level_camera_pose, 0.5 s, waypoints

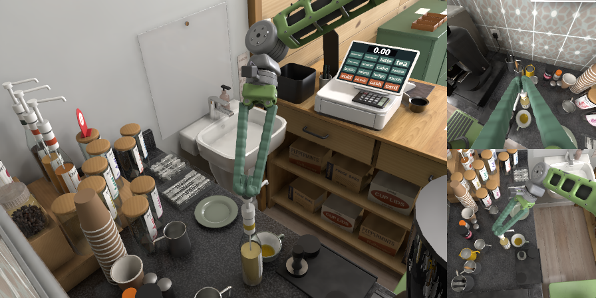R 4 511 535, -21 69 -69, -96 -1 28, 0. Camera 844, -5 61 79, 100 9 0
R501628384479569431404499528000

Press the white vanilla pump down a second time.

R501630384480570432404500528000
